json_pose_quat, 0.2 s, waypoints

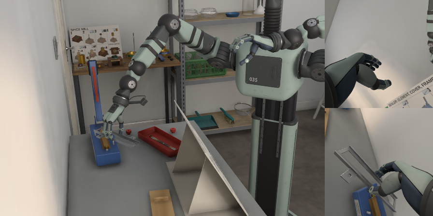R 600 -411 142, 1 0 -100, 99 -17 1, 35, tips 13 12 105, 20 60 106, 6 60 105, -8 36 47. L 434 2 452, 59 -50 -64, -49 41 -77, 49, tips 12 -8 104, 17 -70 105, 4 -70 105, -11 -71 102. Base. Camera 1567 433 755, -78 -50 -37, -53 85 -4
{"right": {"position": [0.600, -0.411, 0.142], "rotation": [0.002, 0.765, 0.644, 0.002], "gripper": 0.035, "thumb": [0.013, 0.012, 0.105], "index": [0.020, 0.060, 0.106], "middle": [0.006, 0.060, 0.105], "ring": [-0.008, 0.036, 0.047]}, "left": {"position": [0.434, 0.002, 0.452], "rotation": [0.178, -0.385, 0.819, -0.386], "gripper": 0.049, "thumb": [0.012, -0.008, 0.104], "index": [0.017, -0.070, 0.105], "middle": [0.004, -0.070, 0.105], "ring": [-0.011, -0.071, 0.102]}, "base": [0.000, 0.000, 0.000]}

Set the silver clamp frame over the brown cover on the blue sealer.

{"right": {"position": [0.576, -0.456, 0.142], "rotation": [0.000, 0.815, 0.580, -0.001], "gripper": 0.020, "thumb": [0.014, 0.027, 0.103], "index": [0.019, 0.054, 0.105], "middle": [0.005, 0.053, 0.103], "ring": [-0.008, 0.035, 0.047]}, "left": {"position": [0.434, 0.003, 0.452], "rotation": [0.179, -0.384, 0.819, -0.386], "thumb": [0.013, -0.008, 0.104]}}
